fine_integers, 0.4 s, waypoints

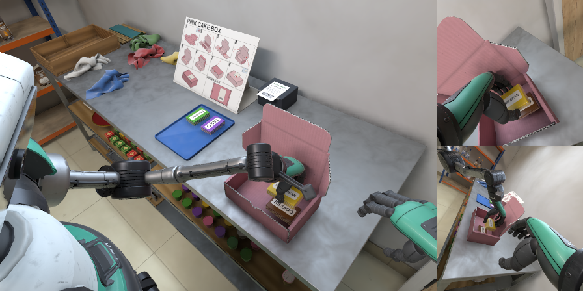R 480 -260 1015, 17 39 -90, 35 83 43, 62, tips 15 8 124, 21 85 125, 4 86 126, -12 86 121, -28 88 110. L 517 -50 905, -1 1 -100, -100 0 1, 50, tips 15 -15 124, 22 -80 126, 4 -80 125, -12 -79 122, -28 -76 109. Base. Camera 136 -258 1510, 45 55 -71, 70 -70 -10
47985,-25961,101478,5905,29208,6539,6247,1486,800,12429,2123,8528,12526,414,8567,12551,-1245,8606,12142,-2799,8777,10957,51699,-4950,90501,22207,-22213,-161,5034,1512,-1478,12436,2162,-8010,12561,368,-8012,12515,-1217,-7944,12170,-2787,-7638,10881,0,0,0

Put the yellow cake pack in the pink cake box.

47978,-25958,101478,5904,29208,6543,6281,1495,779,12428,2120,8566,12527,416,8582,12554,-1243,8622,12143,-2774,8712,10948,51723,-4926,85011,22216,-22206,-151,3538,1432,-2730,12287,2159,-7319,12533,386,-7559,12436,-1236,-7726,12140,-2782,-7623,10881,3,-13,-3
